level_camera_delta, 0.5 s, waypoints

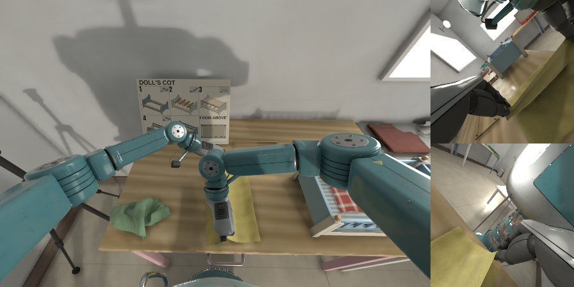R 27 551 143, 0 100 0, 14 0 -99, 0, tips 16 42 125, 21 51 126, 6 46 125. L 12 550 366, 22 98 0, -98 22 -1, 0, tips 15 -45 125, 22 -52 126, 5 -48 126. Base. Head 0 49. Camera 1420, 0 75 66, 100 0 0

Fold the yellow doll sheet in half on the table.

R476530498500500500501t502530485i497479490m499491495 L474531498501502485500t506462479i496528486m501513491 B500500500
